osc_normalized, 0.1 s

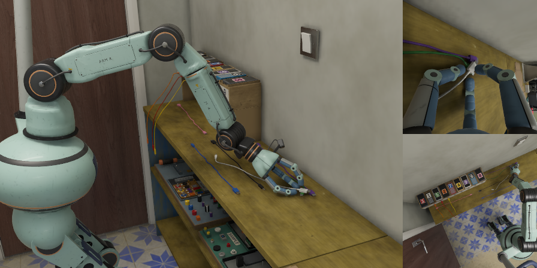R 589 -412 781, 52 -65 -55, -50 -76 42, 21, tips 0 -18 147, 16 9 146, -16 9 146. Base. Camera -159 -1419 1460, 37 85 -37, 91 -42 -5

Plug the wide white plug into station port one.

[-0.001, 0.000, -0.005, 0.000, 0.000, 0.000, 0.82, 0.000, 0.015, 0.000, -0.007, -0.004, 0.000, 0.009, -0.005, 0.001, 0.000, 0.000, 0.000]
